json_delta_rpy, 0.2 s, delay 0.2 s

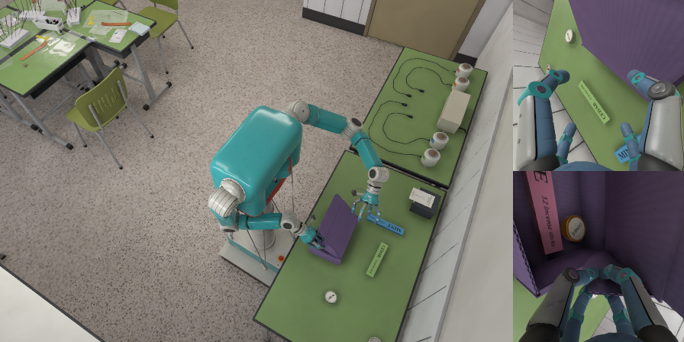R 409 -91 902, 82 11 -56, 47 -69 55, 2, tips 0 -8 123, 8 0 122, 0 8 122, -8 0 122. L 514 114 969, 13 -65 -75, -97 7 -23, 99, tips 0 56 123, 56 0 123, 0 -57 123, -57 0 124. Base. Camera 523 -735 2501, -32 44 -84, 84 54 -4

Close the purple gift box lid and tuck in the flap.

{"right": {"grip": 0.00}, "left": {"position": {"x": -0.6, "y": -38.3, "z": -12.7}, "rotation": {"roll": -5.3, "pitch": 7.0, "yaw": 3.4}}}
